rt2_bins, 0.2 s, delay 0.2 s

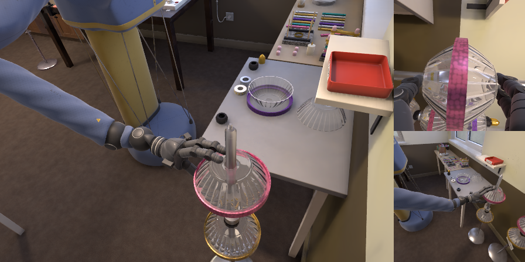R 875 -627 923, 100 2 -4, 4 0 100, 138, tips 0 -82 177, 15 78 178, -15 78 179. Base. Camera 1082 -972 1500, -42 56 -71, 85 51 -10

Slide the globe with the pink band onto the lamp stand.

0 128 128 98 128 128 128 50 128 128 128 128 128 128 128 129 128 128 128 128
